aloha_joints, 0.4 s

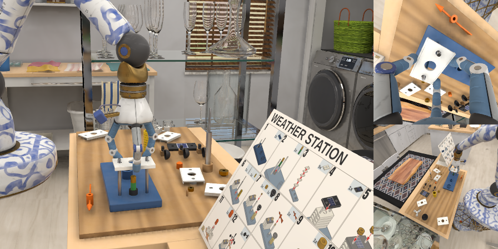R joints 11 22 -23 113 10 47 -130, 412 -215 995, 0 -1 -100, 0 100 -1, 65, tips 0 -48 147, 30 21 146, -31 21 146. Torso joints 580. Base. Camera 281 -1132 1336, 26 93 -27, 96 -26 3
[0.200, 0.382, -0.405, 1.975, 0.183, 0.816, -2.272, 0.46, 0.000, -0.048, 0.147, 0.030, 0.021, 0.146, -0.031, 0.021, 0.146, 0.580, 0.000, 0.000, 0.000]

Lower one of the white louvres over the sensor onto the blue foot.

[0.236, 0.466, -0.366, 2.000, 0.228, 0.720, -2.309, 0.35, 0.000, -0.035, 0.145, 0.027, 0.013, 0.145, -0.028, 0.013, 0.144, 0.580, 0.000, 0.000, 0.000]
